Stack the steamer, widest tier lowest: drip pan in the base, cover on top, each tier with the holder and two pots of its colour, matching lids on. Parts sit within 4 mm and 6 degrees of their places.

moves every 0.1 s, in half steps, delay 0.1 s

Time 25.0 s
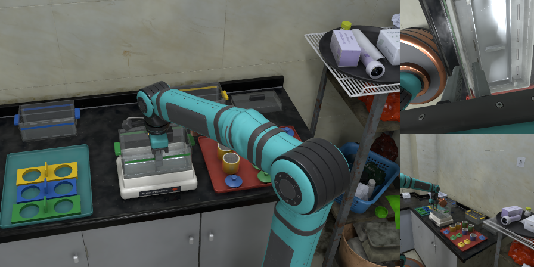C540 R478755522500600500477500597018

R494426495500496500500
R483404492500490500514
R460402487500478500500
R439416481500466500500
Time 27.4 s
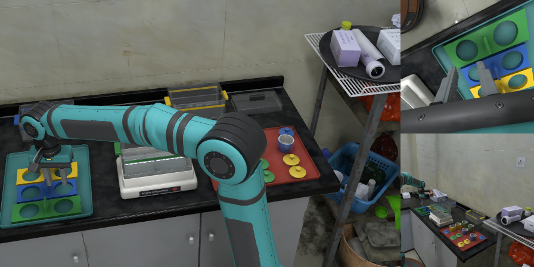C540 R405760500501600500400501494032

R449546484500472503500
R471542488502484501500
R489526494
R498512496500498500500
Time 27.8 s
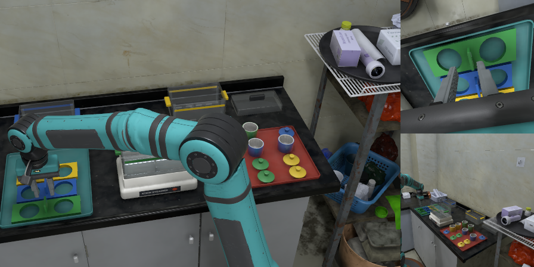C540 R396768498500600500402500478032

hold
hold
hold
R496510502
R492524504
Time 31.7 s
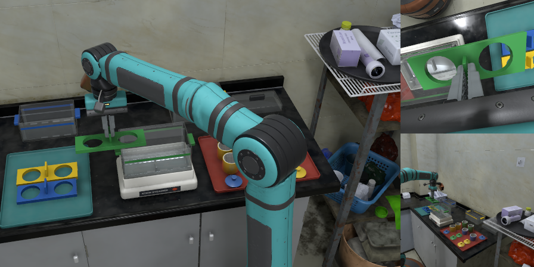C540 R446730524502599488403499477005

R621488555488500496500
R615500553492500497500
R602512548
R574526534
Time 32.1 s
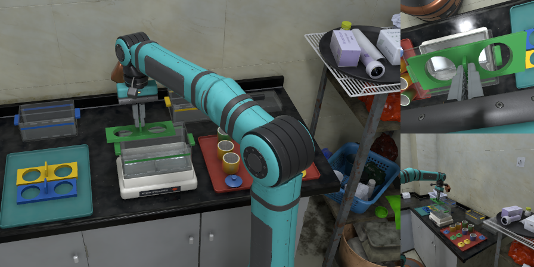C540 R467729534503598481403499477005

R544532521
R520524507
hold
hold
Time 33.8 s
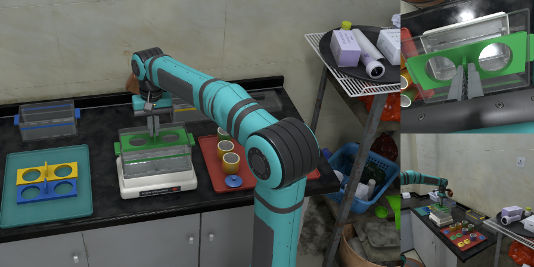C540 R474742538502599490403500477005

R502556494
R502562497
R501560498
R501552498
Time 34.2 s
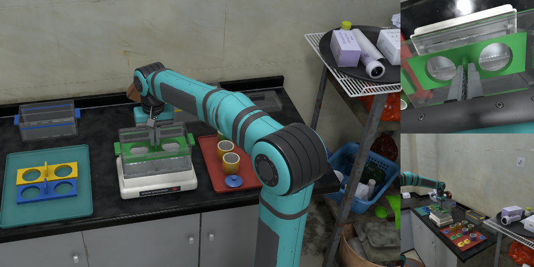C540 R474751538500600498403500477005

R501538498
R501528498
R502520497
R501514498
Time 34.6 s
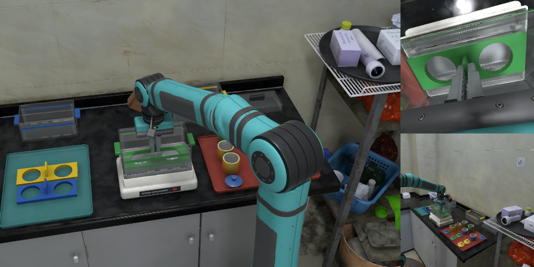C540 R474760538500600498403500477005

R500508497
hold
hold
hold
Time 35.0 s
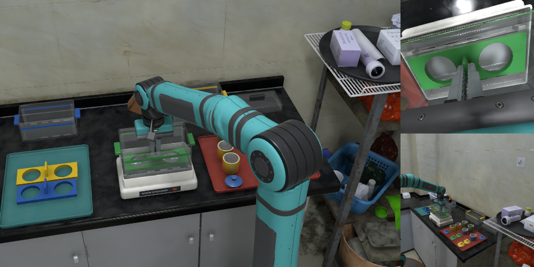C540 R474762538500600498403500477005

R501498498500500500513
hold
hold
hold
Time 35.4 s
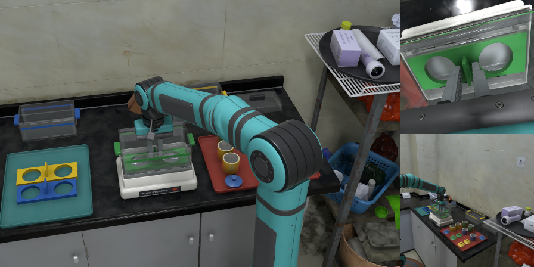C540 R474762538500600498403500477018

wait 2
R502480497
R506460499
R512428507500504500500
R525404517500510500540
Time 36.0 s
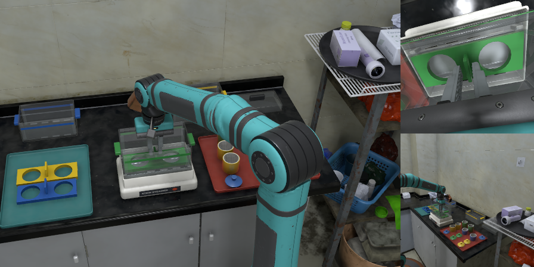C540 R475758538500600498403500477018

R547398534500520500540
R571408549500530500540
R590432564502538501529
R601452572503542500500
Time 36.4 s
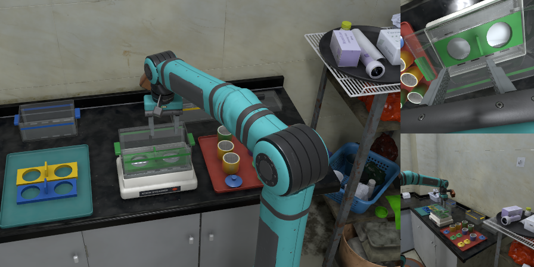C540 R483742544500600498401500490071

R607472577503544500500
R609484579503544500500
R610498580501544498500
R610508580501546498500
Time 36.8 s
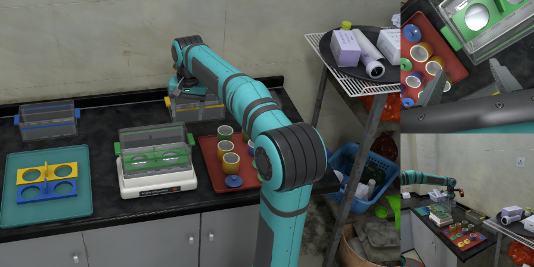C540 R501737558499600499401499516072

R609522579501546498500
R605538576501544498500
R598556570501540498500
R588576563501534498500
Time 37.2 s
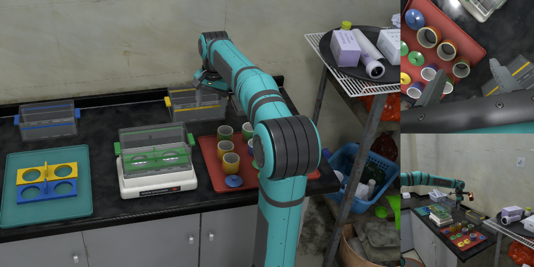C540 R519742572499600499409499542072

R569594548501528498500
R550604533501520498500
R529594518
R514574508
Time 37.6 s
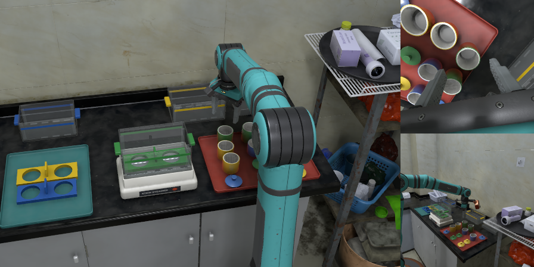C540 R531758580499600500417499556072

R504544501501502498500
R501518498
hold
hold
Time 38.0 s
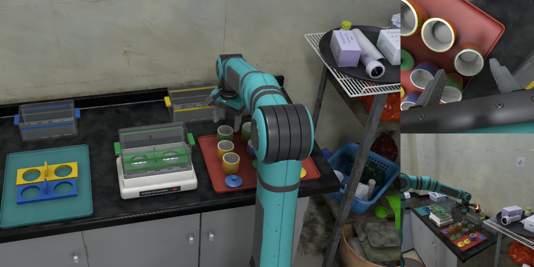C540 R532766581500600500418500557072

R501498498
hold
R500504500
R500516503
R499530504
R499540502
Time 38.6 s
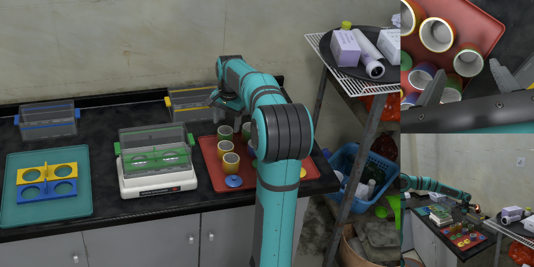C540 R531767581500600500418500557072

R500542500
R501538498
R501528498
R501518498
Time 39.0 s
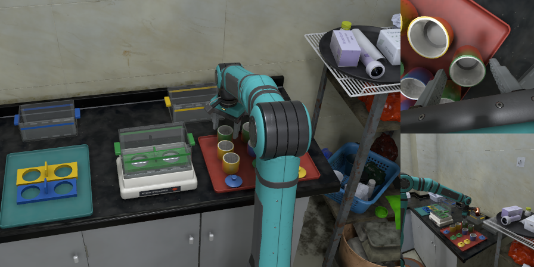C540 R531775582500600500418500557072

R500510497
hold
hold
R501498498
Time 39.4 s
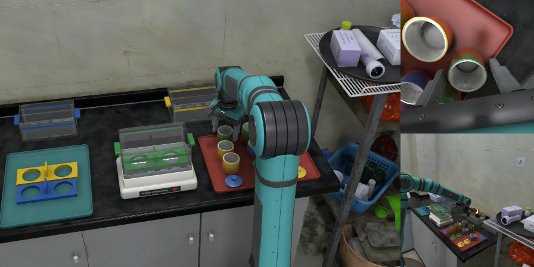C540 R531777581500600500418500557072

R501498498500500500460
R501498498500500500460
R501498498500500500460
R501498498500500500490
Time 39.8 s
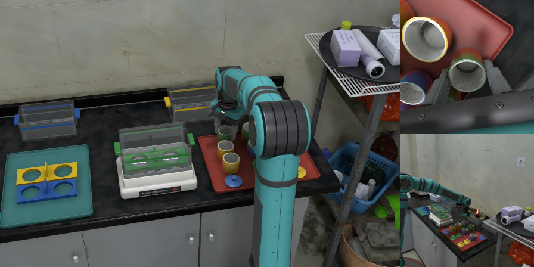C540 R531777581500600500418500557055

R501498498500500500490
R501498498500500500490
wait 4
R501482498
R501462498
R498430496
R495404491500502500500
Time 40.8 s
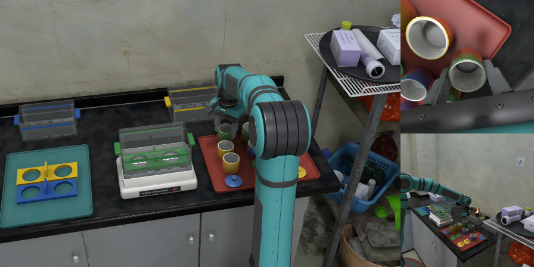C540 R531774582500600500418500557055

R488384486500506500500
R480378480500508500500
R470380470500512500500
R459384458500516500500
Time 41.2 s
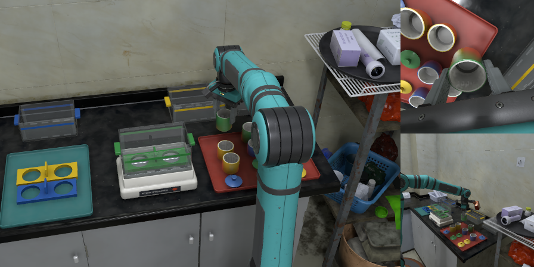C540 R529755579500600500420500560055

R446396449500520500500
R436408438500524500500
R425426430499528502500
R419440422499530502500
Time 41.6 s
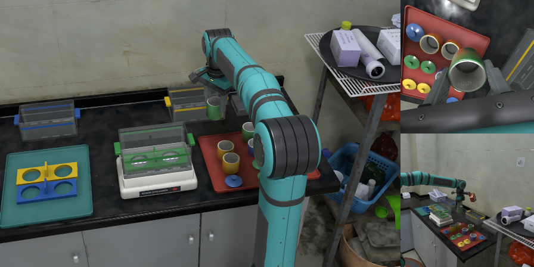C540 R519737570500600500428500570055

R414454419499532502500
R411462416500534500500
R409468415499534502500
R410472413499534502500
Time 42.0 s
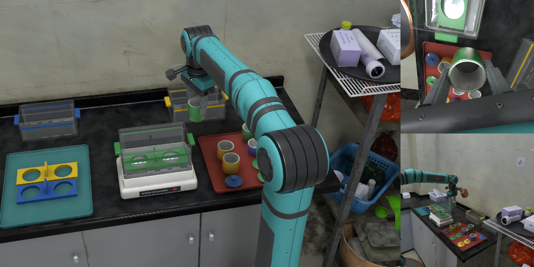C540 R504730557500600500444500583055

R414484419499532502500
R423498426500530500500
R445516447499522502500
R467526467
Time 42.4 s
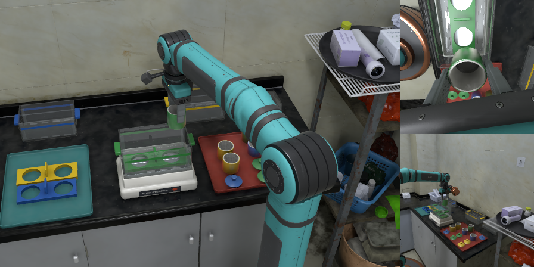C540 R489728543500600500460500592055

R487522485499506502500
hold
hold
hold
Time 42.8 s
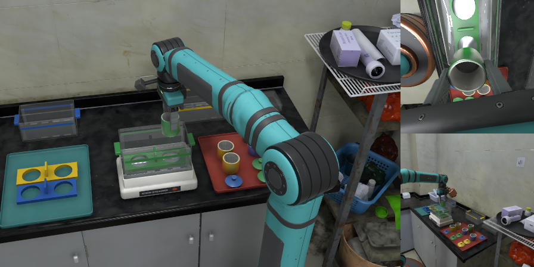C540 R486731540500600500464500593055

R501512498
R501530498
R501556498
R501576498
R501584498
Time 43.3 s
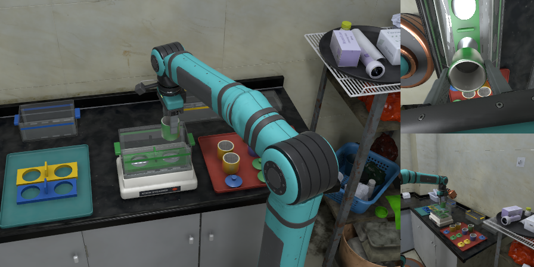C540 R486736540500600500464500593055

R501580498
R501570498
R502560497
R501546498
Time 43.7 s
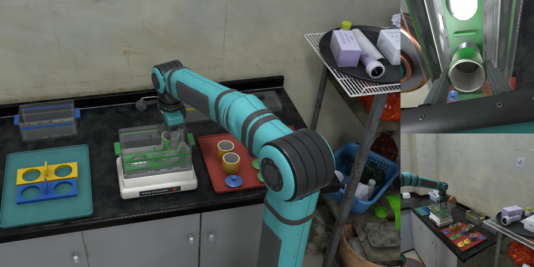C540 R486751540500600499464500593055

R502532497
R501522498
R502514497
R501508498
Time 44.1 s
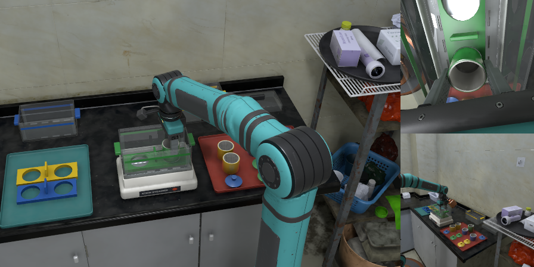C540 R486758540500600500464500593055

hold
hold
R501498498500500500510
hold
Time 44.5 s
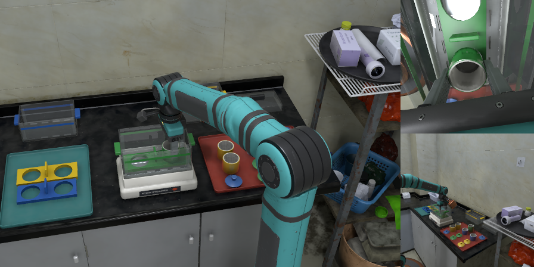C540 R486759540500600500464500593055

hold
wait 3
R501478498
R501456498
R503422500
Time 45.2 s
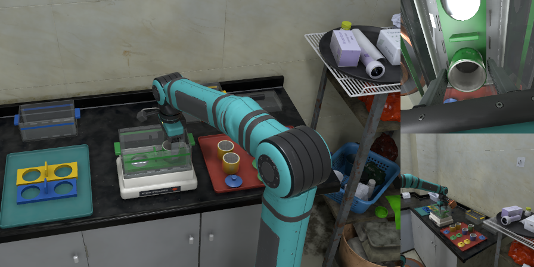C540 R486759540500600499464501593065

R507400500500498500507
R525390514502494501500
R548402529500488500500
R575434550500482500500
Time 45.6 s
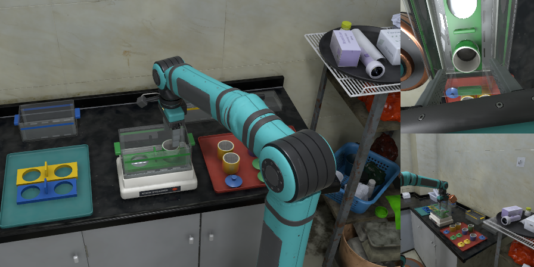C540 R488744541500600500463500593072

R594470562500476500500
R603504569500474500500
R606524569501474498500
R606536569501474498500
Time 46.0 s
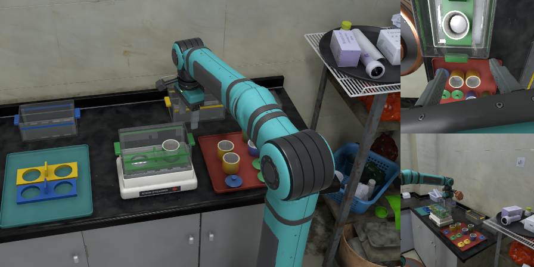C540 R502736551499600500451500587072

R606542569501474498500
R604546568501474498500
R603550569501474498500
R602550568503474500500
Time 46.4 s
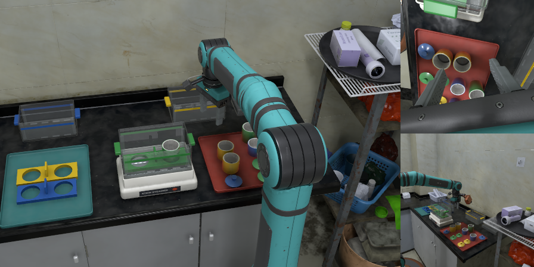C540 R520743564500600499438500579072

R602552568503474500500
R602550568503476500500
R601552565501476498500
R594554562501478498500
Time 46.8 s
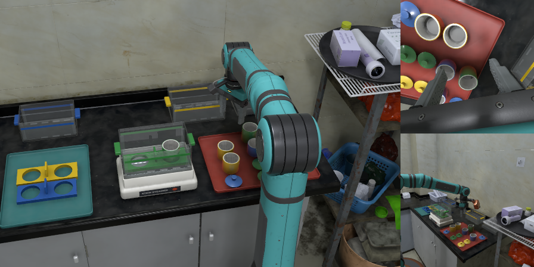C540 R537752576499600500427500568072

R583556553500480500500
R558552537500486500500
R534542521501492498500
R514526508501496498500
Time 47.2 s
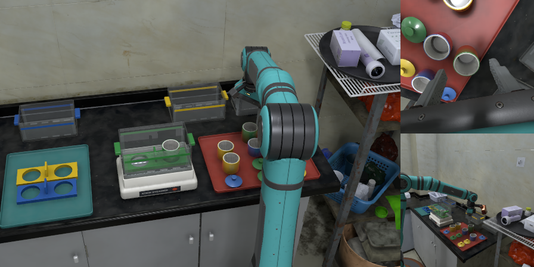C540 R552762586499600499419500559072

hold
R501502498
hold
hold
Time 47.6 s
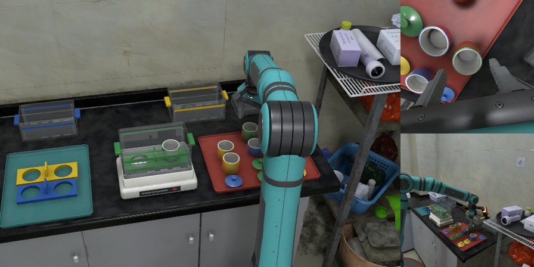C540 R553765587500600500418500557072

hold
hold
R498498499
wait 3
R500512497
R501524496
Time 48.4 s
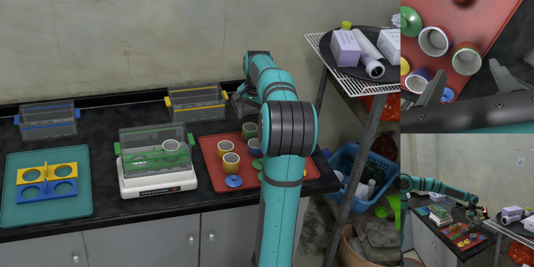C540 R553766587500600500418500557072

R501538496
R501542498
R501540498
R501534498
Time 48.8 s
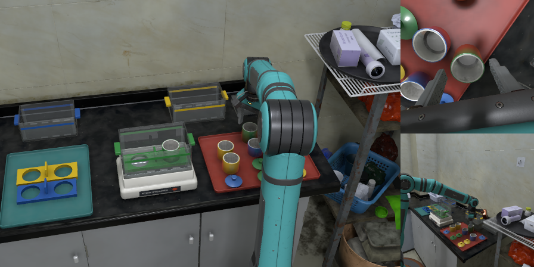C540 R553772587500600500418500557072

R500524497
R501514498
hold
hold
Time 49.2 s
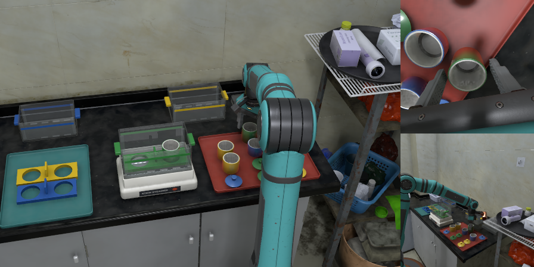C540 R553777587500600500418500557072

R500498497
R500498497500500500460
R498498499500500500460
R500498500500500500460
R500498500500500500490
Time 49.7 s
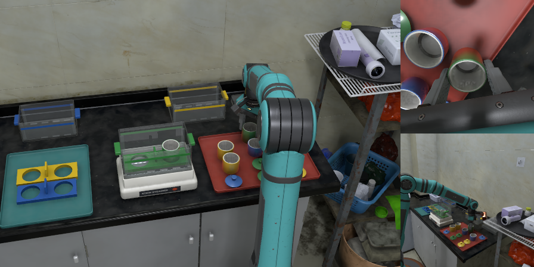C540 R553777587500600500418500557055

R501498498502500501490
R501498498502500501490
hold
hold
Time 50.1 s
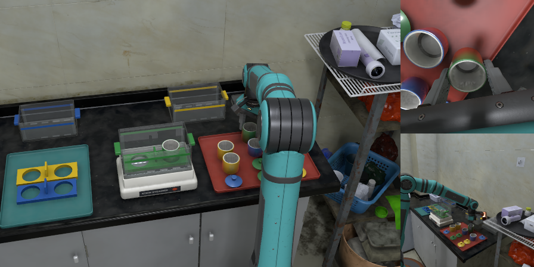C540 R553777587499600500418500557055

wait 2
R500482497
R500460497
R494426495500502500500
R485400491
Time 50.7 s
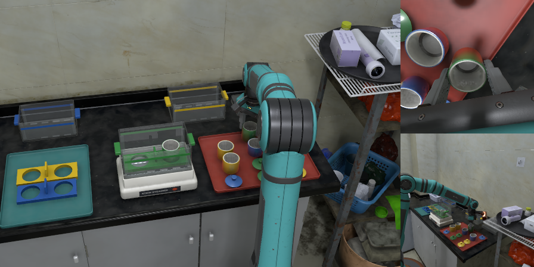C540 R553775587499600500418500557055

R471384482500506500500
R457380474500508500500
R442386463500510500500
R429398458500512500500
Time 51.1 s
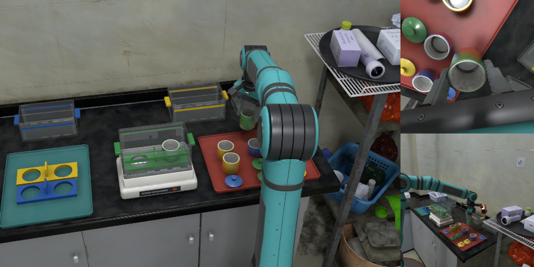C540 R549757585500600500420500560055

R415412450500516500500
R406424445500518500500
R400436440499518502500
R395448437499520502500
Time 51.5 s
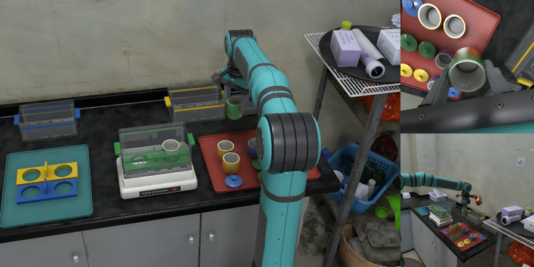C540 R535741577500600501425500567055

R390458436499520502500
R389466435499520502500
R387470433499520502500
R386476432500522500500
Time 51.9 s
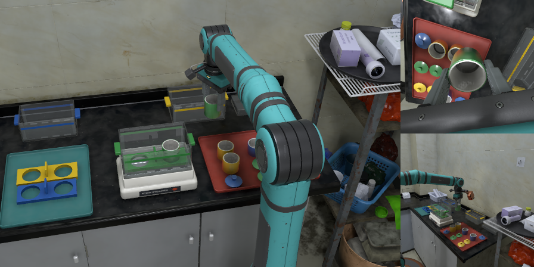C540 R516733566500600500434500575055

R386480432500522500500
R386482432499522502500
R386482432499520502500
R386482432499520502500
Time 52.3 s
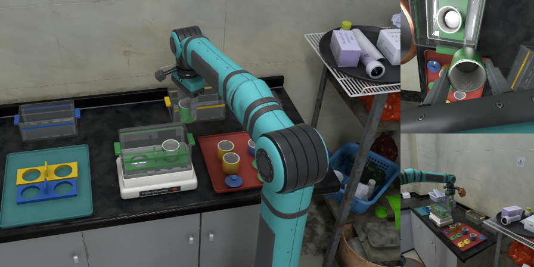C540 R496730554501600500444500583055

R386482432499522502500
R387484433499522502500
R392494437499520502500
R403506443499518502500
